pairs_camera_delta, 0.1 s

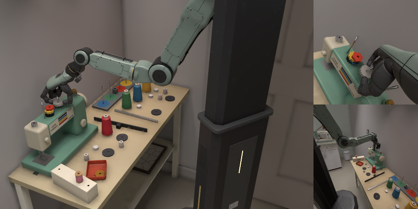R -439 -2 1616, -5 85 53, -100 -4 -3, 23, tips 22 28 128, 23 86 131, 8 54 77, -14 51 68. Base. Camera 1102, 0 -84 -54

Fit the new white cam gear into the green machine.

position x=+0 y=+9 z=+5 rotation rx=+0.0 ry=+0.0 rz=+0.2 grip=-15 thumb thumb_x=+0 thumb_y=+3 thumb_z=-1 index index_x=+0 index_y=-3 index_z=-1 middle middle_x=+0 middle_y=-1 middle_z=+0 ring ring_x=+0 ring_y=+0 ring_z=+0 | base forward=+0 left=+0 turn_left=+0.0
